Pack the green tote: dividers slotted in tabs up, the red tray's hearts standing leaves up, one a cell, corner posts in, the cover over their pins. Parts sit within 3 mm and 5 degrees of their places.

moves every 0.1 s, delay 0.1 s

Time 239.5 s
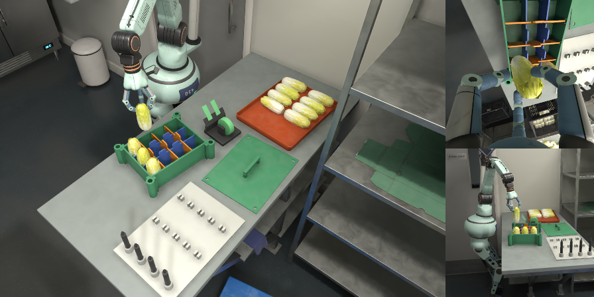C548 R424726506508599486516484403044t500473644i528513646m471513646e442634594

R501510501499500500500
R500503500
hold
R500500500
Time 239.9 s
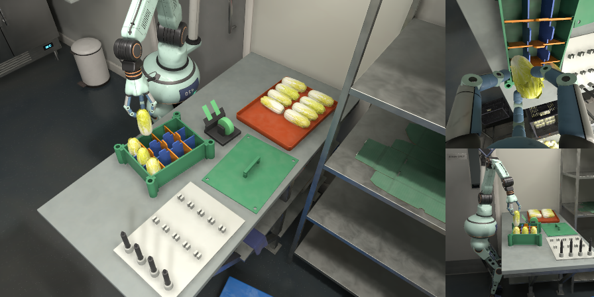C548 R424731506507598484516483403044t500473644i529513646m471513646e442634592

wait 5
R500499500
hold
hold
hold
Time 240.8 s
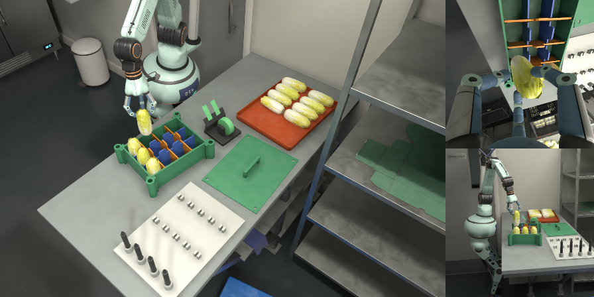C548 R424731506507598484516483403044t500473644i529513646m471513646e442634592

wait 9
R501501500
R501502500499500500500
R501505500497500500500
R501507500496500500500
R501513500
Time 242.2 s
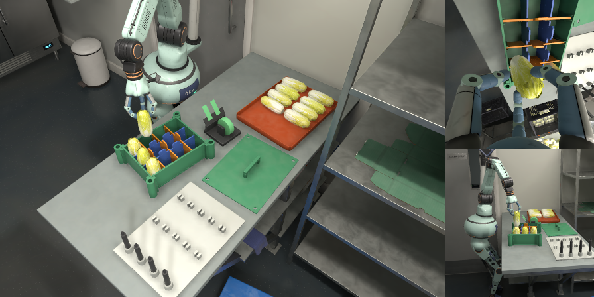C548 R424733506507598481516480403044t500473644i529513646m471513646e442634593

R500520500498500499500
R500526500
R500528500
R500530500
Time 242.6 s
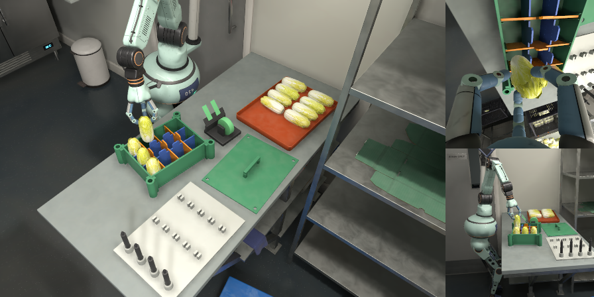C548 R424742506508597479515478404044t500473644i529513646m471512646e442635591

R500529500
R500529500
R500526500
R500521500
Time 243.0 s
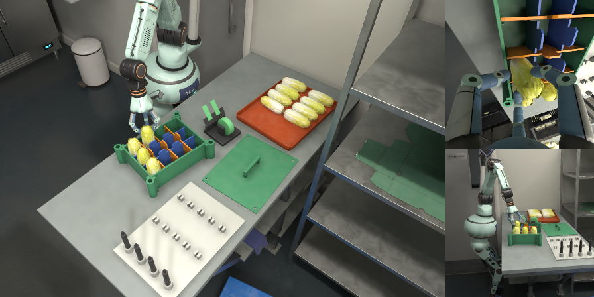C548 R424755506508598479515478404044t500473644i529513646m471512646e440638584

R500515500
R500509500
R500504500
hold
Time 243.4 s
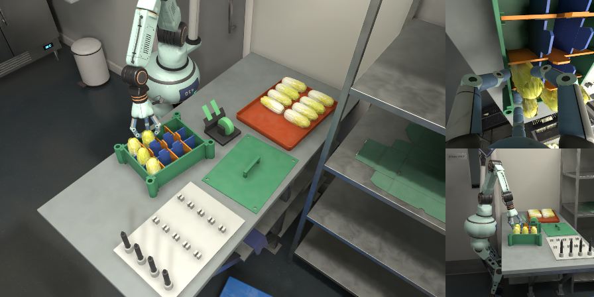C548 R424760506508597479515478404044t500473644i528513645m471512645e439641581

hold
R500502500
Ri492499498m509499498
R500502501t500496501i496501499m504501499
R500502501t500491502i502505501m498505501
R500502502t500489502i505506501m496506501
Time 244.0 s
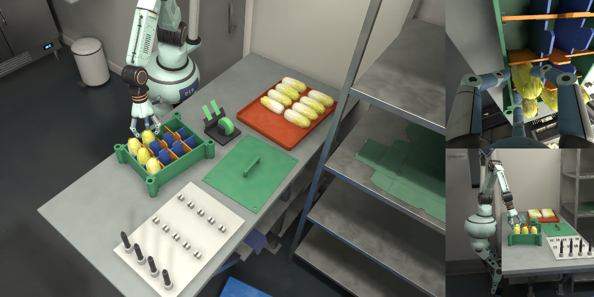C548 R424760506508597479515478404044t500473644i529512645m471512645e439641581

R500502502i505506501m496507501
R500501502i504505501m497506501
R500500502i501502500m499502500
hold
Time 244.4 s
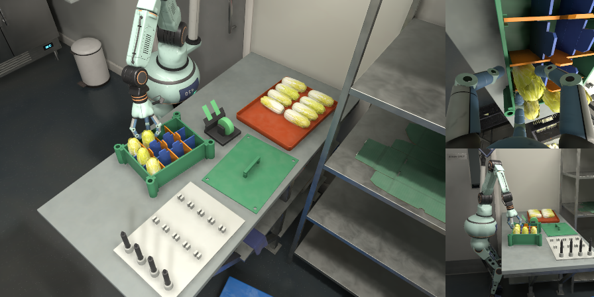C548 R424761507508597479515478404060t500462647i533519646m467519647e439641581

Rm500499500
hold
hold
R500494500
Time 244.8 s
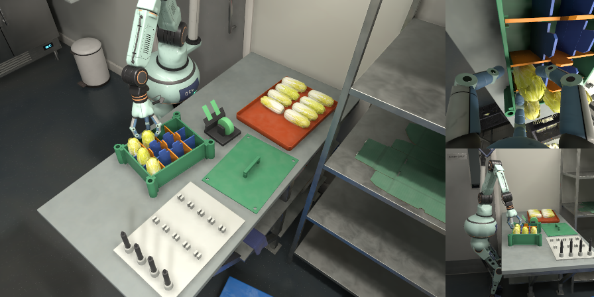C548 R424761507508597479515478404061t500462647i533520646m467519646e439641581

R500486501
R501475502
R504467503501499500500t500497500i503501500m498501500
R513464508503497500500
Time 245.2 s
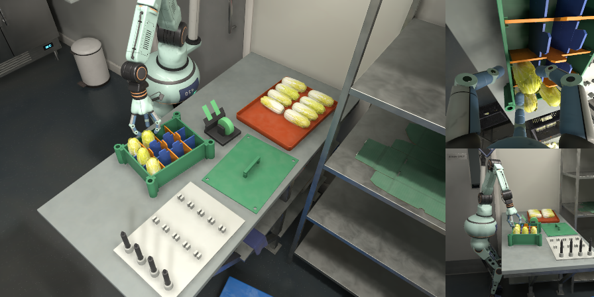C548 R424755508508597479515478404061t500462647i533520646m467519647e440638585

R522466513504495500500
R532471519505494499500
R539479524505493499500
R543487527506493499500
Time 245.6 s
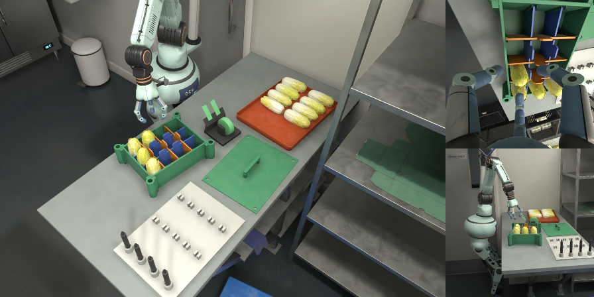C548 R433741513509598484521483404066t500459647i536520646m465520647e445633595

R544491528506493499500
R545494527506493498500
R546497528506493498500
R547499529506493498500
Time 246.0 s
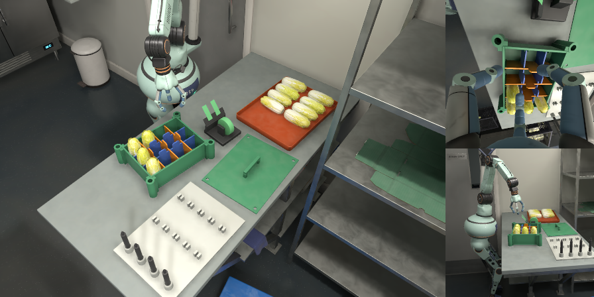C548 R449736524511599492530489405066t500459647i536520646m465520647e450630604

R546500529505493498500
R546501528506493498500
R547503529506493499500
R547505528506493499500
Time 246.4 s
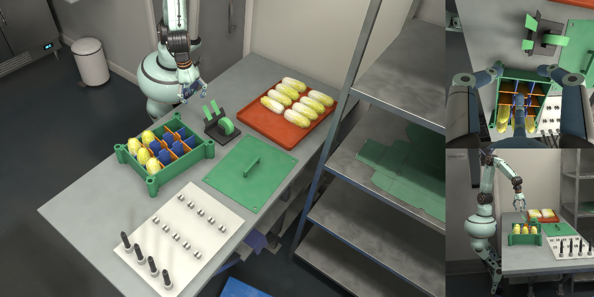C548 R470736537513599501540496408066t500459647i536520646m465520647e454628610

R546506528506493498500
R546507528506493498500
R547508528506493498500
R546510527505494498500
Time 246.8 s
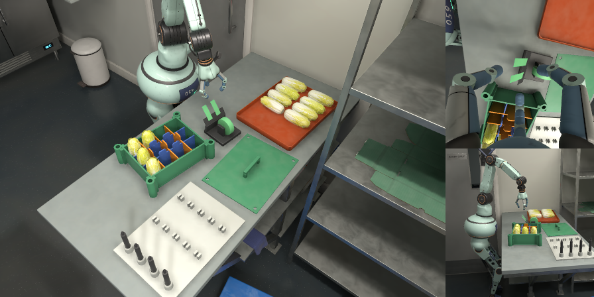C548 R490738549513599511549503413066t500459647i536520646m465520647e457629611

R546511527506494498500
R546512526506493498500
R547514527506493498500
R546517527506493498500
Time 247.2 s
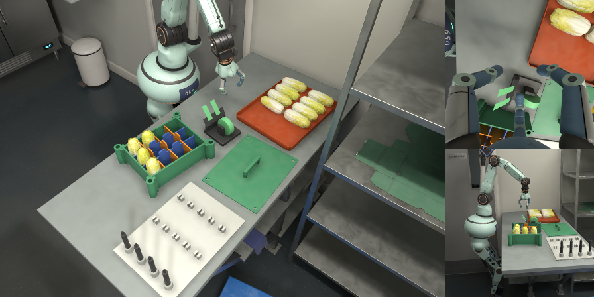C548 R509741561513597520557509418066t500459647i536520646m465520647e463631608

R545519525506493498500
R544522524506494498500
R542525523505494498500
R539530520505493498500
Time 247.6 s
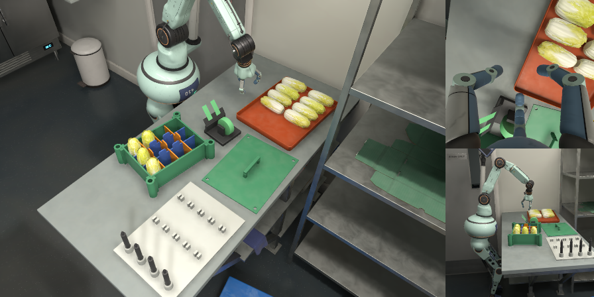C548 R530750575511595530566515427066t500459647i536520646m465520647e474636603

R535534517505493498500
R527535512505495498500
R519532507503497498500
R511522503
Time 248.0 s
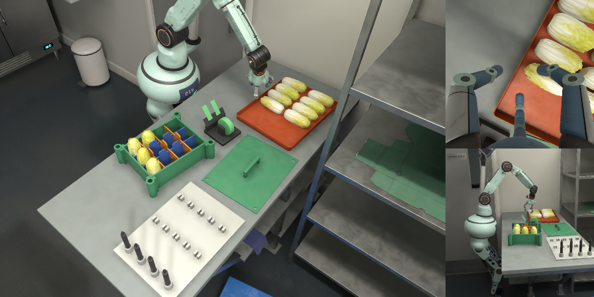C548 R545763582509592538573519435066t500459647i536520646m465520647e488646597

R505512501501499499500
hold
R500502500
hold
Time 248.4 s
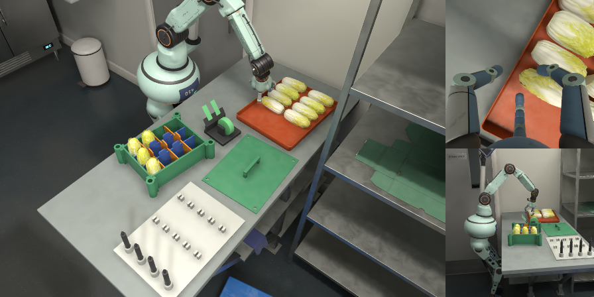C548 R548770583509591540575520437066t500459647i536520646m465520647e493650594

hold
hold
R501504499500501500500
R503508499
R505514500500501500500
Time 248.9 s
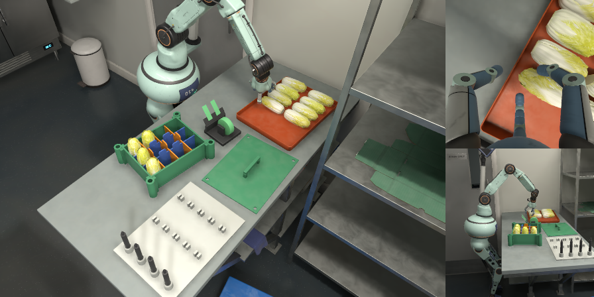C548 R548771583510591540574520436066t500459647i536520646m465520647e493651594

R506517500
R505517500
R504513500t500506500i495498500m505497500
R503509501t500512500i490495500m510494500
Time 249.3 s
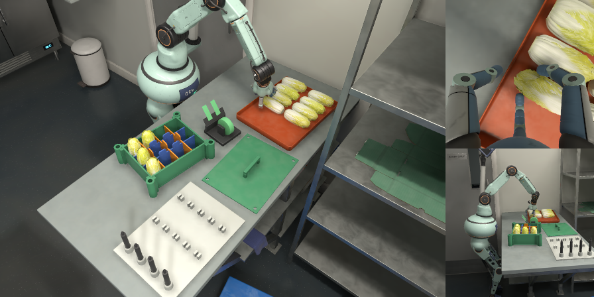C548 R551778583510591540574520436066t500459647i536520646m465520647e497655592

R503504502t500512500i490494500m510494500
R502501502t500500499i499500500m501500500
Rt500499499i496499499m505499498
R501501501t500499499i496499498
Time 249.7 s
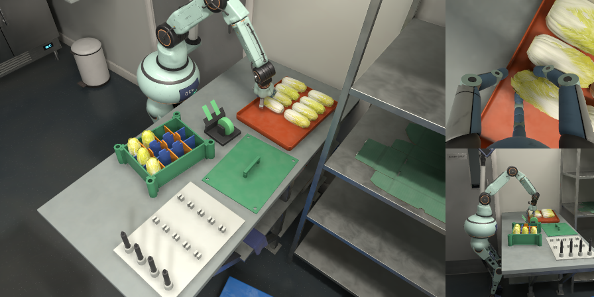C548 R551779584510591540574520436053t500468646i532517647m469516647e498656592

R501501501t500505499i493496498m508497498
hold
Ri493497499
R500499500499501500500t500502500
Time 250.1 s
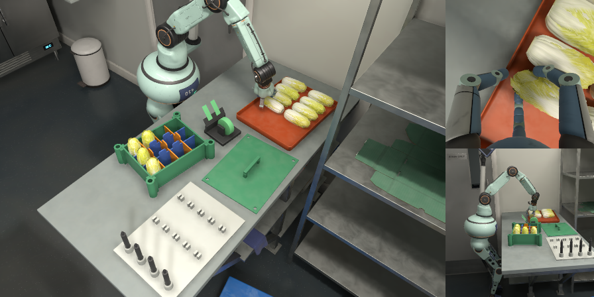C548 R552779584510591540574520436050t500470645i531516646m470515646e498656592

R500498500498501501500
R500493499495500502500i493499499
R499488497491500503500m508499498
R499484498487500504500
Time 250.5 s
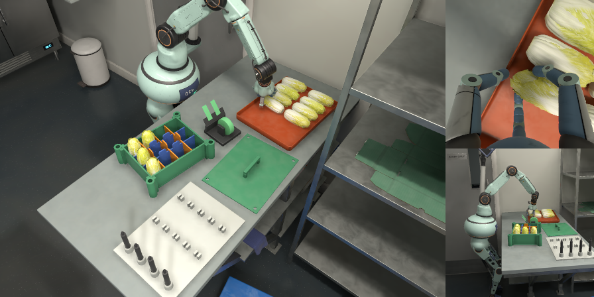C548 R552777583509593534573518434049t500471645i531515646m470514646e498655593

R501484499485501503500
R505483499484502503500
R507483499482502502500
R511483497482502500500
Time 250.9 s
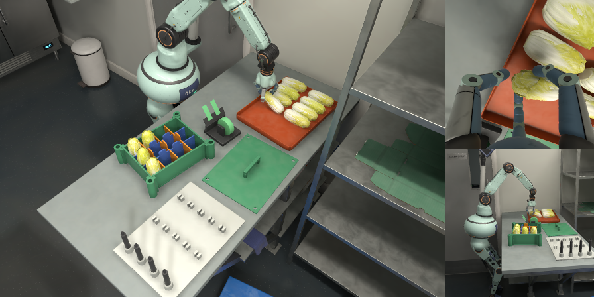C548 R553771582504599513571506430048t500472645i531515647m470514646e495648601

R514482495483502497500
R516485490486502494500
R517486485488501491500
R515490485491500492500m507499499
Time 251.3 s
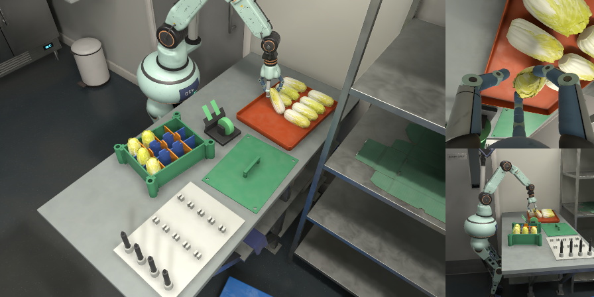C548 R559764578510599489569485429048t500472645i531515647m471514646e492644608

R511494489494500494500
R506497494496500496500
hold
hold
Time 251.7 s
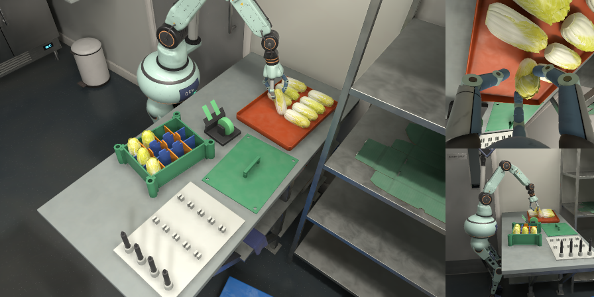C548 R563762574518597481567474431048t500472645i531515647m471514646e491643609

hold
hold
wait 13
R501499498502500502500t500501500i491497498m508498498
R503498497503500504500t500504499i488496497m511497497
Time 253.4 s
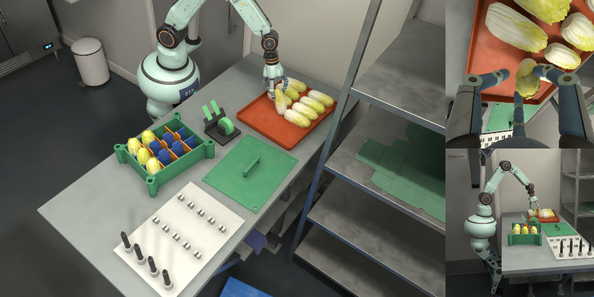C548 R563762574518597482568475431048t500472645i531515647m471514646e491643609

R505496494506500506500m512496496
R507493492509500508500i488496496
R507488492509501508500
R504481493507501507500
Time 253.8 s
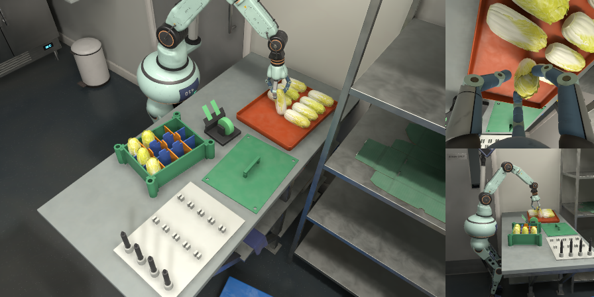C548 R565760572509599490569486429044t500475645i531514646m471512646e494646606

R497470493505503504500i488498497
R490461492503505502500
R481458488502507501500
R474461484502508501500
